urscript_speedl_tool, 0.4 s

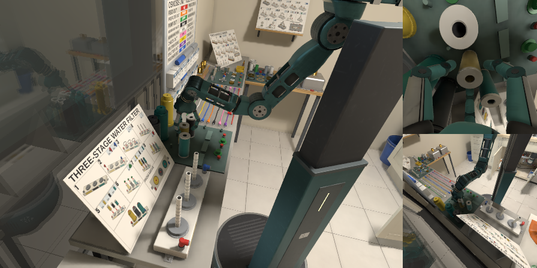R -26 599 922, 0 100 -1, 49 -1 -87, 62, tips 0 -39 152, 34 19 152, -34 20 152. Base. Camera 697, 5 56 82, 100 -9 0

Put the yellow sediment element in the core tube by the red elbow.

speedl(in_tool([0.000, 0.000, 0.000, 0.00, 0.00, 0.00]), a=5)
rq_move(194)
set_thumb([0.000, 0.040, -0.010])
set_index([-0.047, -0.028, -0.015])
set_middle([0.047, -0.027, -0.015])
set_base([0.000, 0.000, 0.000])
